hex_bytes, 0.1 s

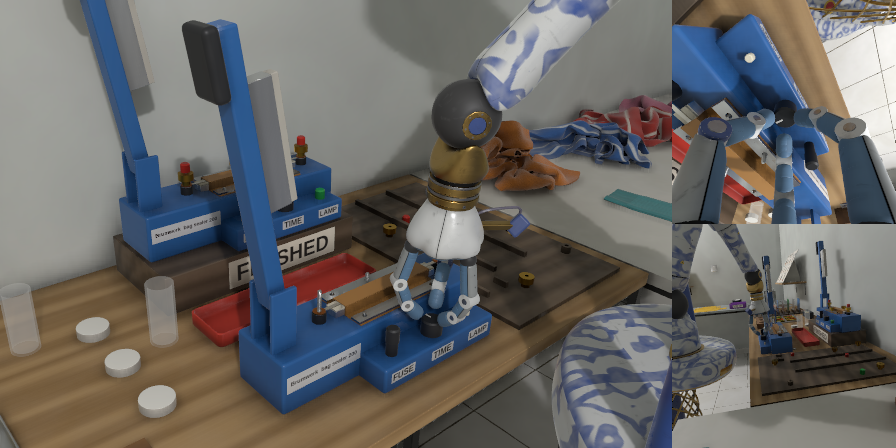R 134 454 717, -5 100 5, -34 3 -94, 23, tips 0 -19 146, 18 10 146, -17 10 147. Base. Camera 528, 1 43 90, 100 -3 0

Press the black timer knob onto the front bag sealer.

800800800800800800E598008138008008008008127F5800800800800
